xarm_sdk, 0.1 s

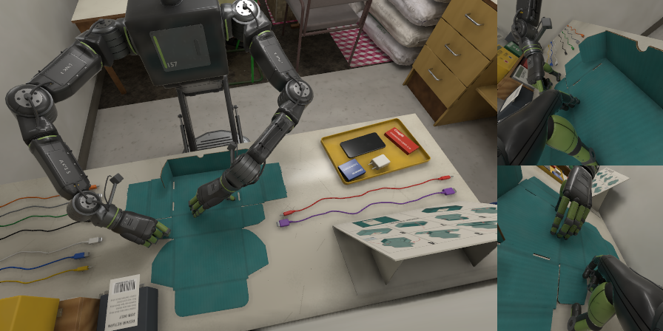R 595 -173 0, 6 11 -99, 41 91 13, 30, tips 15 15 107, 16 77 107, 6 44 74, -10 40 66, -21 40 60. L 531 11 12, 3 -6 -100, -2 100 -6, 96, tips 15 19 118, 21 -105 125, 4 -106 125, -13 -107 122, -28 -104 102. Base. Camera 870 106 755, -52 5 -85, 17 98 -5
right.set_servo_cartesian([594.7, -173.1, 0.4, 172.6, 0.7, 155.8])
right.set_gripper_position(270)
right.move_thumb(15.1, 15.0, 107.1)
right.move_index(16.3, 77.3, 107.4)
right.move_middle(6.2, 43.7, 74.3)
right.move_ring(-9.7, 40.4, 65.7)
right.move_little(-21.4, 39.6, 59.5)
left.set_servo_cartesian([531.3, 10.7, 12.2, -176.4, 1.6, -178.9])
left.set_gripper_position(850)
left.move_thumb(15.2, 18.9, 118.2)
left.move_index(21.2, -104.8, 124.6)
left.move_middle(4.0, -106.3, 124.5)
left.move_ring(-12.5, -106.9, 121.6)
left.move_little(-28.1, -104.4, 102.2)
base.move(0.0, 0.0, 0.0)

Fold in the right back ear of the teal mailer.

right.set_servo_cartesian([594.7, -167.7, 7.4, 172.4, 0.3, 155.8])
right.set_gripper_position(254)
right.move_thumb(15.8, 16.1, 106.0)
right.move_index(16.3, 77.4, 107.4)
right.move_middle(6.3, 43.7, 74.2)
right.move_ring(-9.7, 40.4, 66.0)
right.move_little(-21.1, 39.5, 59.7)
left.set_servo_cartesian([525.8, 15.1, -10.7, -180.0, 0.1, -179.9])
left.set_gripper_position(837)
left.move_thumb(14.3, 15.9, 119.7)
left.move_index(21.2, -105.7, 124.2)
left.move_middle(6.9, -100.0, 128.2)
